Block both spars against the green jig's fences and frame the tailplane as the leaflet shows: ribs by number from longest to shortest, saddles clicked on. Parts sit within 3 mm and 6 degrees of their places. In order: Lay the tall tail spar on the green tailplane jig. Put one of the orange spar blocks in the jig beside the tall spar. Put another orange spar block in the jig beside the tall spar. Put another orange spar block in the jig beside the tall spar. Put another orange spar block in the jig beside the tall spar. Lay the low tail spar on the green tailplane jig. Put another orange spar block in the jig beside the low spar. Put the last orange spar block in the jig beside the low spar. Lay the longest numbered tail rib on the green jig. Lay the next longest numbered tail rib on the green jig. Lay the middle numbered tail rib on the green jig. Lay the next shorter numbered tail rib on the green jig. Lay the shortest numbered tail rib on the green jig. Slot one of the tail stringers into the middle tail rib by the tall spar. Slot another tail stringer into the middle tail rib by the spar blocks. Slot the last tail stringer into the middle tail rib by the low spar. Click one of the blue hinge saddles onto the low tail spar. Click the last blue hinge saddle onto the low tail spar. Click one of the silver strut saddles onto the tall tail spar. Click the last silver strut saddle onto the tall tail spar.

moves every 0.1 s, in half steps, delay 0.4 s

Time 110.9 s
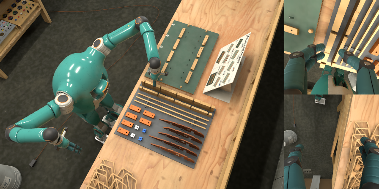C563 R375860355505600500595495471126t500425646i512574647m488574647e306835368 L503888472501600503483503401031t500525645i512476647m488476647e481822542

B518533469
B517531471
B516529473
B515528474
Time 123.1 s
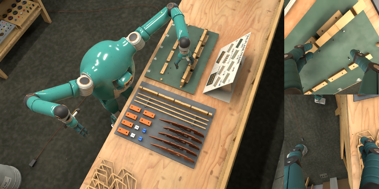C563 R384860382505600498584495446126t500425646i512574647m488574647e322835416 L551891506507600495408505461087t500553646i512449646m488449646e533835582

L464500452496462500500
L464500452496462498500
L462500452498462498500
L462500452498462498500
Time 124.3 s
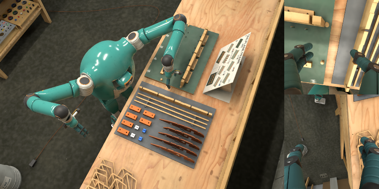C563 R384860383505600498584495446126t500425646i512574647m488574647e322835416 L527891475514599499470503405087t500553646i512449646m488449646e542826546

L464500452500462498500e477482431
L464500452500462498500
L464502452500462496500
L464502452500462496500
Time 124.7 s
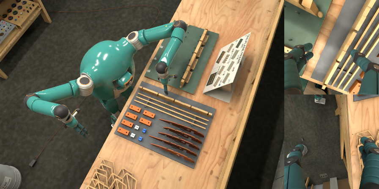C563 R384860383505600498584495446126t500425646i512574647m488574647e322835416 L519891464517599502499502400087t500553646i512449646m488449646e540823530

L464502452498462498500
L464504452500462498500
L464506452500464496500
L464508452500464496500
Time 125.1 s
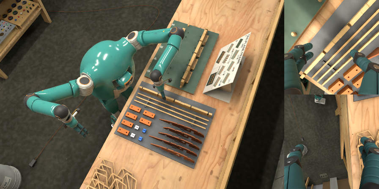C563 R384860383505600498584495446126t500425646i512574647m488574647e322835416 L511891454518598508528502404087t500553646i512449646m488449646e535820514

L464510452500462498500
L464512452500462498500
L464514452502464498500
L466520455502464498500
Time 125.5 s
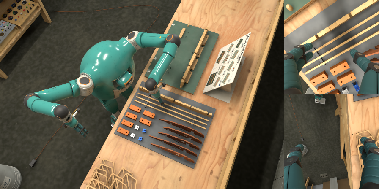C563 R384860383505600498584495446126t500425646i512574647m488574647e322835416 L504892443517598513554501416087t500553646i512449646m488449646e527819500

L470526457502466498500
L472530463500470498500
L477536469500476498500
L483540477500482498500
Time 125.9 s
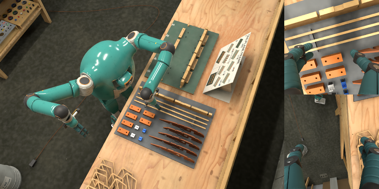C563 R384860382505600498584495446126t500425646i512574647m488574647e322835416 L497894434515597518574501432087t500553646i512449646m488449646e519822487

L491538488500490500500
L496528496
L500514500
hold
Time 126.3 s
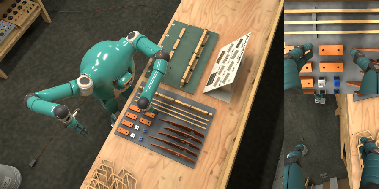C563 R384860382505600498584495446126t500425646i512574647m488574647e322835416 L490900425512597523588500452087t500553646i512449646m488449646e511827478

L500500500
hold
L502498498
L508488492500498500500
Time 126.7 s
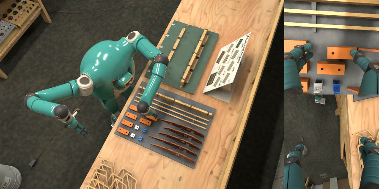C563 R384860382505600498584495446126t500425646i512574647m488574647e322835416 L489907423511597524591500458087t500553646i512449646m488449646e510831475

L515478483
L521486477500498500500
L523502475500496500500
L517514483
L506516492
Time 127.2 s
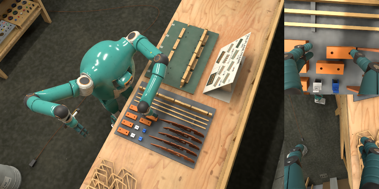C563 R384860382505600498584495446126t500425646i512574647m488574647e322835416 L489906422511597524591500458087t500553646i512449646m488449646e510831475

L502510498
hold
hold
hold
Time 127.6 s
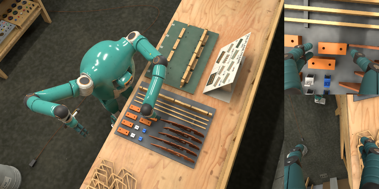C563 R384860382505600498584495446126t500425646i512574647m488574647e322835416 L493905418510597524592501460087t500553646i512449646m488449646e508834473

hold
hold
L502500500
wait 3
L500512500
L498526500
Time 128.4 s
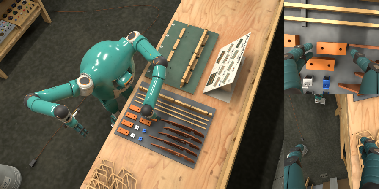C563 R384860382505600498584495446126t500425646i512574647m488574647e322835416 L494907417510597524592500460087t500553646i512449646m488449646e508834473

L498528500
L500520500
L500510500498500500500
hold
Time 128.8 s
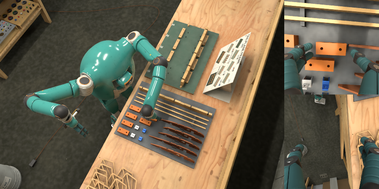C563 R384860383505600498584495446126t500425646i512574647m488574647e322835416 L494907417510597524592500460087t500553646i512449646m488449646e509835473

hold
Lt500493500i500505500m500505500
Li500506500m500506500
hold
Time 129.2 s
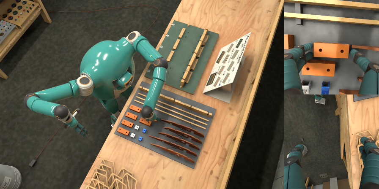C563 R384860382505600498584495446126t500425646i512574647m488574647e322835416 L494912417510597523592500460087t500553646i512449646m488449646e509837472

Lt500498500i500505500m500506500
Lm500504500
Lt500487499i500512500m500512500
Lt500475496i500519498m500519498
Lt500471495i500521497m500521497
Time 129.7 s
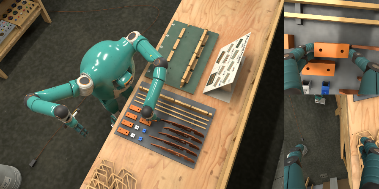C563 R384860382505600498584495446126t500425646i512574647m488574647e322835416 L494912417510597523592500460076t500547646i512453646m488453646e509837472

Lt500471495i500523497m500522497
Lt500476497i500520498m500519498
Lt500480498i500517499m500516499
Lt500483499i500514499m500514499
Lt500485499i500513499m500513499
L500492500t500486499i500512499m500512499
L500482500
L502466504t500485499
L506454510500502500500e501466514
L517442527500508500500
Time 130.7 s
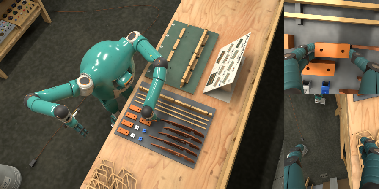C563 R384860382505600498584495446126t500425646i512574647m488574647e322835416 L494912417510597523592500460073t500546645i512456647m488456646e509837472

L528440547502514500500
L539446564500518500500
L547458574500522500500
L551470580502524500500
